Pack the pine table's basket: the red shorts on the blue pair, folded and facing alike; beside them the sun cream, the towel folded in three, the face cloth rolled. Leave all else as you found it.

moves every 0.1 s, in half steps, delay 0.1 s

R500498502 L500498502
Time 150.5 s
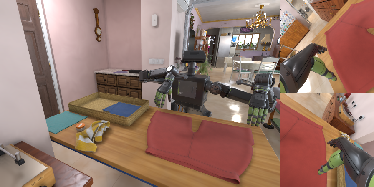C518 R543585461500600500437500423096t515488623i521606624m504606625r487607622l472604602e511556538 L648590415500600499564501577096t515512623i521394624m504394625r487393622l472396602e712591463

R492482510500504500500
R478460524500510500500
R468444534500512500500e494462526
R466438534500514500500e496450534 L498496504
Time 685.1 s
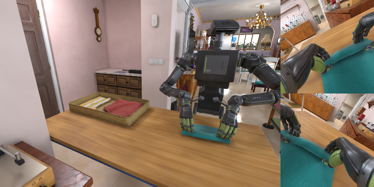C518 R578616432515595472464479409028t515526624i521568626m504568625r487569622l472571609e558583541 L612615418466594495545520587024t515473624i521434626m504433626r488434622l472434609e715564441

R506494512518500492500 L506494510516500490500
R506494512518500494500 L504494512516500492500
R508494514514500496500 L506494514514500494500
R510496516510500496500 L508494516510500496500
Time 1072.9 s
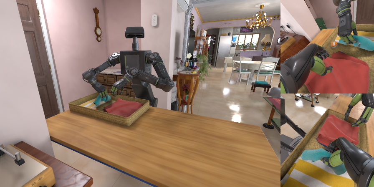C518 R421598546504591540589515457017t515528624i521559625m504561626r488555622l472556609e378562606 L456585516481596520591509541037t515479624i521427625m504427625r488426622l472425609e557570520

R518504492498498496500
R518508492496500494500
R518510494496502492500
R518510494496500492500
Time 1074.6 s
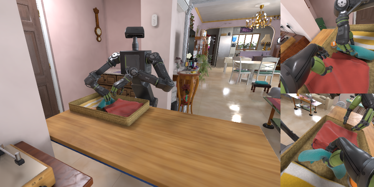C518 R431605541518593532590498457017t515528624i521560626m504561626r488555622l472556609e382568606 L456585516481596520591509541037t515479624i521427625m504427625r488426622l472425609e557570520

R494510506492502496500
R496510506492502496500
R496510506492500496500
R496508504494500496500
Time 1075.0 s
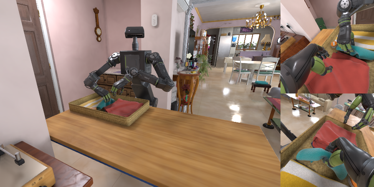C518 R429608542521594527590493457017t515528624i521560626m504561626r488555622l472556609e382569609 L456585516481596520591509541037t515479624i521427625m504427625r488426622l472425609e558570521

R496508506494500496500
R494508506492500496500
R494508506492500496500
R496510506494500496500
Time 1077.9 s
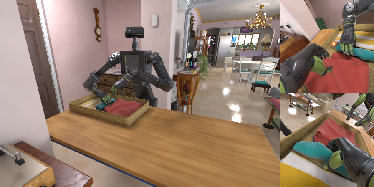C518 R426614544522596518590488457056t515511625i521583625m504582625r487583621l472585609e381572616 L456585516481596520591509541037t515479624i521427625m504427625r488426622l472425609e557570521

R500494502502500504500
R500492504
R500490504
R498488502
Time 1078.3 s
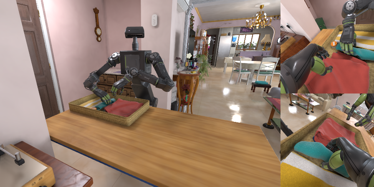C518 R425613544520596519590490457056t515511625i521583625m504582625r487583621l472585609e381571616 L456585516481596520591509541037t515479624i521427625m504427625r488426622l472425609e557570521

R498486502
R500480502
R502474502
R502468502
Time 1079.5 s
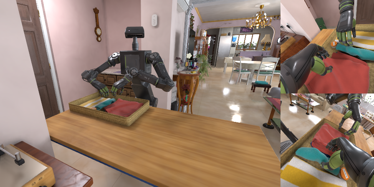C518 R423594542517596520590493457056t515511625i521583625m504582625r487583621l472585609e377564613 L456585516481596520591509541037t515479624i521427625m504427625r488426622l472425609e557570521

R500490500
hold
hold
R492478506500502500500t500495500i500505500m500506500r500505500l500505500 L508482498500500498500t500507500i500493500m500493500r500494500l500493500
R482458510500504500500t500483500i500517500m500518500r500515500l501511497 L514466494t500519500i500482500m500483500r500482500l500483499
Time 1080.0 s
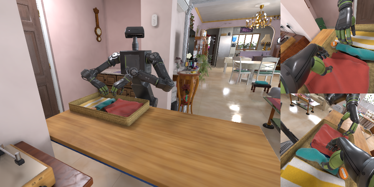C518 R422592542517596521590493457056t515511625i521583625m504582625r487583621l472585609e377563611 L456585516481596520591509541037t515479624i521427625m504427625r488426622l472425609e558570521

R478450512498504500500t501479499i500522499m500521500r500523500l500515494 L516458492502500498500t501526501i500472500m500477502r500476501l499475495
R478452512500504500500t500482498m500517500l500512495 L518460492502500496500t501522500i500477500m500475500r500478500l500480493
R478452512500504500500m500509500 L516460490502500496500t500517498m500482499r500486499l500488494
R478450512500504500500t500497499 L516460492i500494499m500490499r500490499
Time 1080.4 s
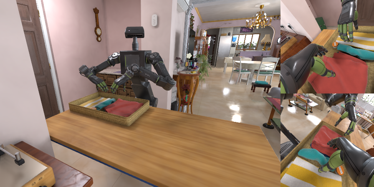C518 R418583544518596520589493454096t515491624i521604625m504603625r487604622l472600604e374559613 L459577514483596521591507541087t515504625i521400626m504404627r488403623l472402606e558566518

R480450512500506500500l500502499 L518460492502500496500
R480450510l500502499 L518460492
R478452512500504500500 L516460492502500496500
R478452512500504500500e486472506 L516462492
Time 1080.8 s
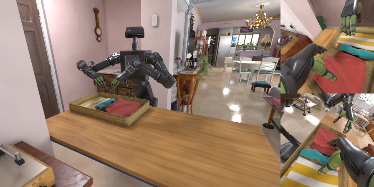C518 R413572546518597519587493451096t515488623i521606624m504606625r487607621l472604603e371555615 L463569512486597522591504541096t515512623i521396625m504394625r488393622l472397603e558561515

R478452512500504500500 L516460492502500498500
R480450512500504500500 L518460492502500496500
R480450510500506500500 L518460492
R482454510 L516462492500500498500
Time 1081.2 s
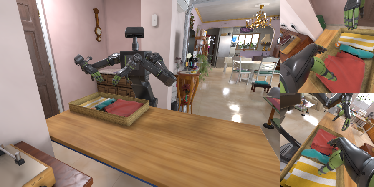C518 R408562549519597518585493448096t515488623i521606624m504606625r487607621l472604602e368549617 L466561510488597523591501542096t515512623i521396625m504394625r488393622l472397603e558556512

R488472508 L510476496
R496490504
L502498502
hold
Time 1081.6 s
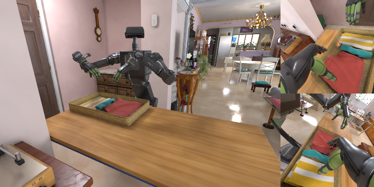C518 R405556550519596518584493447096t515488623i521606624m504606625r487607621l472604602e367546617 L468556508489597523591500542096t515512623i521396625m504394625r488393622l472397603e558553511

R502498502500502500500
hold
R502498502
hold
hold
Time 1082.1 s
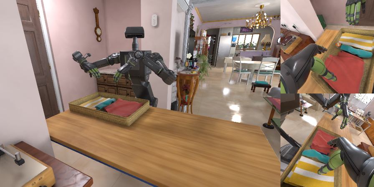C518 R405556550520596518584493446096t515488623i521606624m504606625r487607621l472604602e367546617 L468556508489597523591500542096t515512623i521396625m504394625r488393622l472397603e558553511

hold
hold
hold
hold
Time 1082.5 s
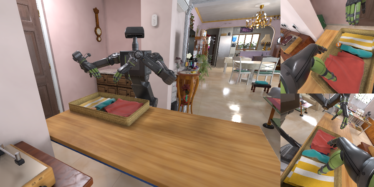C518 R405556550520596518584493446096t515488623i521606624m504606625r487607621l472604602e367546617 L468556508489597523591500542096t515512623i521396625m504394625r488393622l472397603e558553511

hold
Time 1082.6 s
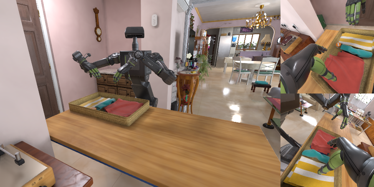C518 R405556550520596518584493446096t515488623i521606624m504606625r487607621l472604602e367546617 L468556508489597523591500542096t515512623i521396625m504394625r488393622l472397603e558553511

hold
hold
hold
hold
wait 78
done
